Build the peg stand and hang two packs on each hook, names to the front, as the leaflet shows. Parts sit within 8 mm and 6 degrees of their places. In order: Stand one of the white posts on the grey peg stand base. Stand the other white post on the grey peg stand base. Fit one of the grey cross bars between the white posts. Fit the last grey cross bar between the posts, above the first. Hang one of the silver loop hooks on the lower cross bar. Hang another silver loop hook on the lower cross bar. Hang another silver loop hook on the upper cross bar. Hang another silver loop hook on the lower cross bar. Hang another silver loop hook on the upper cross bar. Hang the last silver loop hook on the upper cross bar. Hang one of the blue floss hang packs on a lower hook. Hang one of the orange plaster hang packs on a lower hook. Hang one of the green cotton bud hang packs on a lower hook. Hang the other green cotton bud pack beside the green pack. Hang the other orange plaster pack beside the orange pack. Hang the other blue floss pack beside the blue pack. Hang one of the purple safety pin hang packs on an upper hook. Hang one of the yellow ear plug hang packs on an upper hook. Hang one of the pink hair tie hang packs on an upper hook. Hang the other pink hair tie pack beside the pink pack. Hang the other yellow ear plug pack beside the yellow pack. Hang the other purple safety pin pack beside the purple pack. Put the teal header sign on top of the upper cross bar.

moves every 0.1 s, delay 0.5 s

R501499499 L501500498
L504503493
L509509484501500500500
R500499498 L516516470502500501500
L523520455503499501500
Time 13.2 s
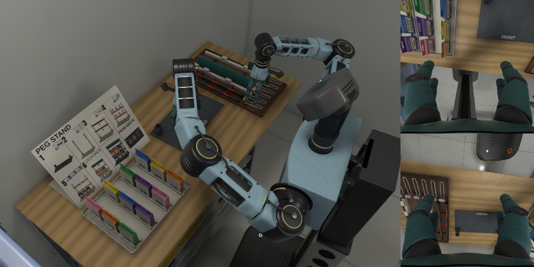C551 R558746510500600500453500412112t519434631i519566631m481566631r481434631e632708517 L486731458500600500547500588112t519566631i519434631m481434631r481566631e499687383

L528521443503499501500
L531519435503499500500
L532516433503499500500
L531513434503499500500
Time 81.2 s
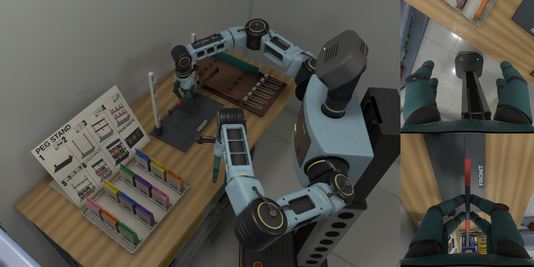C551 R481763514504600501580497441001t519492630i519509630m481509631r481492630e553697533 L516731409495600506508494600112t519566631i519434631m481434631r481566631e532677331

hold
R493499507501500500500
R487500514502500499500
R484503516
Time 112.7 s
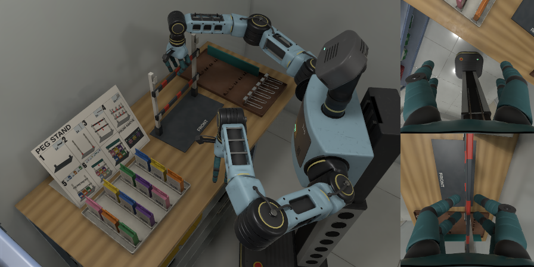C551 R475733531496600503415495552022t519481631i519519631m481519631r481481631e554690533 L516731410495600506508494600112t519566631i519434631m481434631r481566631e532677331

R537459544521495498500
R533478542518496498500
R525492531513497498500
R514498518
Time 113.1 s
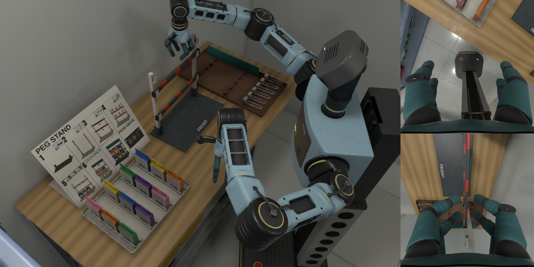C551 R480713537496599514413489548022t519481631i519519631m481519631r481481631e556682532 L516731409495600506508494599112t519566631i519434631m481434631r481566631e532677331

R506499507504499499500
hold
hold
R502499498
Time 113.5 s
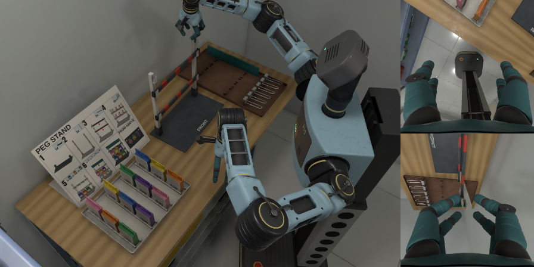C551 R491703551496594534411481541022t519481631i519519631m481519631r481481631e564679537 L517731410495600506508494599112t519566631i519434631m481434631r481566631e532677331

hold
hold
B500501499
B501505491
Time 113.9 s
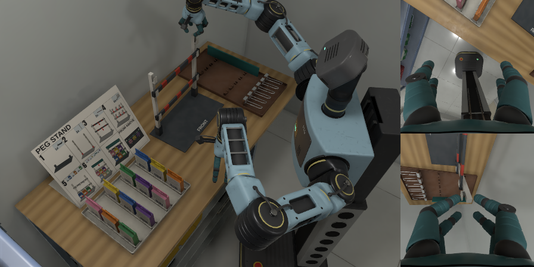C551 R492703553496593537410480540022t519481631i519519631m481519631r481481631e565679538 L516731410495600506508494600112t519566631i519434631m481434631r481566631e532677331

B503514476
R501499498 B505524460
B506532446
B508537436
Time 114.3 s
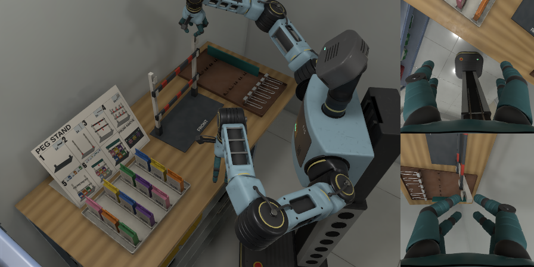C551 R492703553496593537410480540022t519481631i519519631m481519631r481481631e565679538 L517731410495600506508494599112t519566631i519434631m481434631r481566631e532677331

B509540430
B509540430
B509537435
B507532445
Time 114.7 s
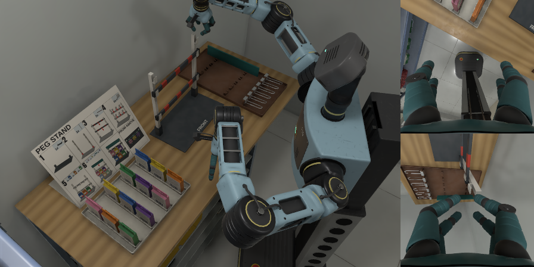C551 R504703556500593537415481549022t519481631i519519631m481519631r481481631e575679533 L513731411496600507519494598112t519566631i519434631m481434631r481566631e521677330

B505524459
B503514475
hold
hold
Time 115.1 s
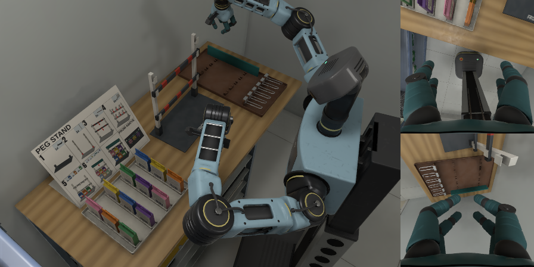C551 R526703558508593537426480565022t519481631i519519631m481519631r481481631e592680522 L507731414497600507538494592112t519566631i519434631m481434631r481566631e498677334

hold
hold
hold
hold
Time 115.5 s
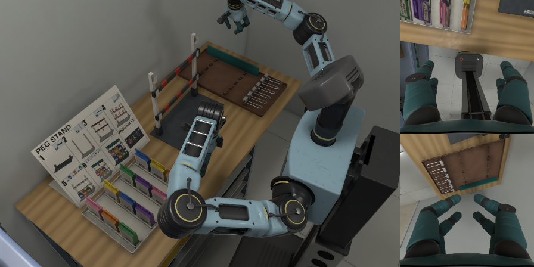C551 R536702558511593536432480571022t519481631i519519631m481519631r481481631e598680517 L504731416498600508545494589112t519566631i519434631m481434631r481566631e489677337

hold
hold
hold
R501500499 L501501499
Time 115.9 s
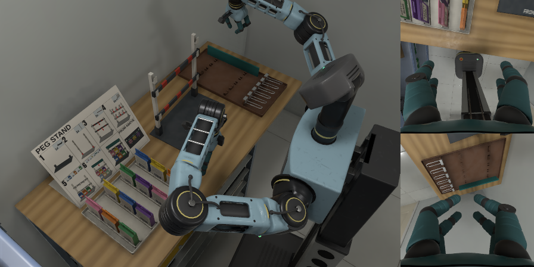C551 R536703559511593536432480571022t519481631i519519631m481519631r481481631e598679517 L505731417498600508545494589112t519566631i519434631m481434631r481566631e489677337

R501505498e498505500 L500505498e500506501
R500512498e498513500 L500513498e500514501
R501521498e498521500 L500521498e500522501
R500528499e499527500 L501529499e499528501
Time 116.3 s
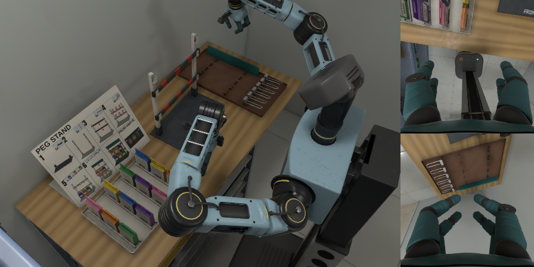C551 R536703558511593536432480571022t519481631i519519631m481519631r481481631e598679517 L504731416498600508545494589112t519566631i519434631m481434631r481566631e489677337

R501532499e500530501 L501532499e499530501
R501530499e499529501 L501531499e499529501
R501527498e499527500 L501528499e500527501
R501526498e498527500 L501527499e500528500
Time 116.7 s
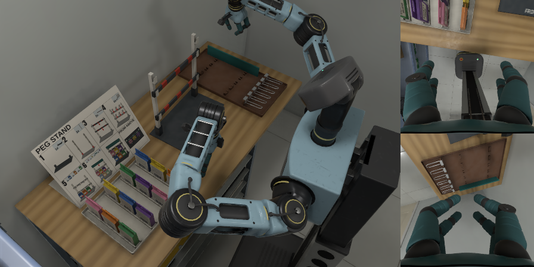C551 R536706558511593536432480571022t519481631i519519631m481519631r481481631e598683517 L504735416498600508545494589112t519566631i519434631m481434631r481566631e489680337

R501527498e498528500 L501527499e500529500
R500527498e498528500 L501527499e500529500
R500527499e498528500 L500527499e500528500
R500526499e498527500 L500527498e500528500
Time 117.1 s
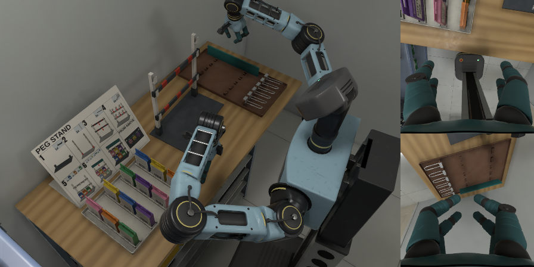C551 R536717559511593536432481571022t519481631i519519631m481519631r481481631e599692517 L504745416498600507545494589112t519566631i519434631m481434631r481566631e489689337

R501523499e498526499 L500524498e500526500
R501517498e497521498 L501518498e501523500
Re498512498 L501509499
hold
